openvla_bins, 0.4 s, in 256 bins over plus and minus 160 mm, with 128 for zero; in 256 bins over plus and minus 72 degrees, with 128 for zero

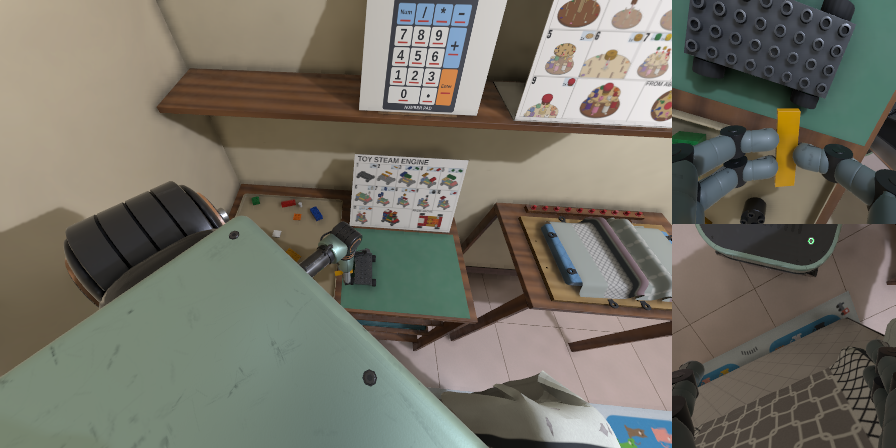R 275 777 679, 0 56 83, 48 -72 49, 126, tips 0 -75 146, 12 74 147, -12 74 147. L 28 170 885, 0 56 83, 18 81 -55, 10, tips 0 15 130, 12 -12 130, -12 -12 131. Base. Head 44 56. Camera 1695, 0 -56 -83

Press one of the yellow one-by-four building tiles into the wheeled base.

128 128 128 128 128 128 255 128 128 128 128 128 128 128 128 128 154 122 132 128 169 190 0 128 128 128 128 128 128 128 128 128 128 128 128 128 128
